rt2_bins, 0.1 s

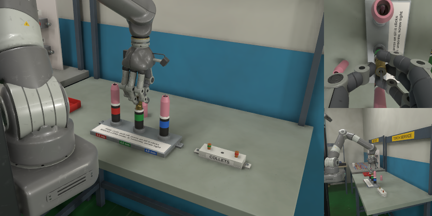R 495 113 147, 0 0 -100, -98 -17 0, 15, tips 0 -15 173, 30 5 172, 0 24 178, -30 5 172. Camera -243 -601 570, 70 58 -41, 65 -76 3

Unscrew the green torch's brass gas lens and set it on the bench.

0 128 129 128 128 128 155 255 128 128 128 128 127 128 128 126 128 128 127 128
